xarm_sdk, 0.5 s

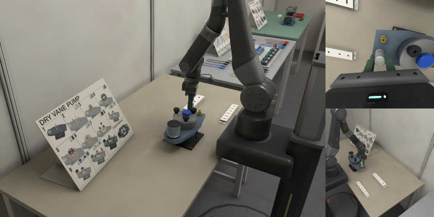R 373 -59 122, 0 0 -100, -30 95 0, 29. Base. Camera -133 1116 799, 43 -76 -48, -87 -50 1
arm.set_servo_cartesian([373.0, -58.9, 121.9, -180.0, 0.1, -162.7])
arm.set_gripper_position(222)
base.move(0.0, 0.0, 0.0)

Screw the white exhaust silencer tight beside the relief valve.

arm.set_servo_cartesian([373.3, -58.9, 122.6, -179.8, 0.0, -165.8])
arm.set_gripper_position(322)
